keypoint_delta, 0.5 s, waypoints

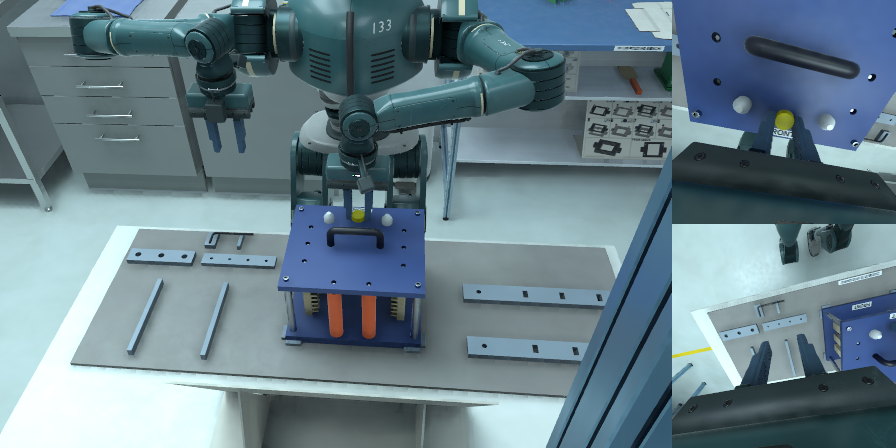R -228 623 924, 0 100 0, 100 0 -10, 37. L 15 725 836, -1 100 0, -99 -1 10, 24. Base. Camera 901, -3 67 74, 100 4 0

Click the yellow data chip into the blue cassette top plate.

R499500498501500500501499500 L500496498524500499476500504 B500500500
